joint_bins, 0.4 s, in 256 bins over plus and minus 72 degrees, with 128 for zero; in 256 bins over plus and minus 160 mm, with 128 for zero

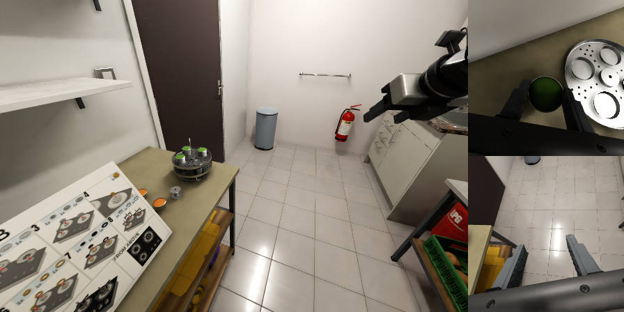R joints 73 78 -39 114 68 -91 -138, 468 -416 406, 69 -18 -70, -26 -97 0, 57. L joints 55 78 -92 55 -47 13 -32, 459 691 53, 67 24 -71, 33 -94 0, 46. Torso joints 466. Base. Camera 129 -12 542, 84 -12 -53, -14 -99 0

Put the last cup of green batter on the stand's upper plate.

128 128 128 128 128 128 128 132 151 124 123 126 102 143 147 84 128 128 128 128
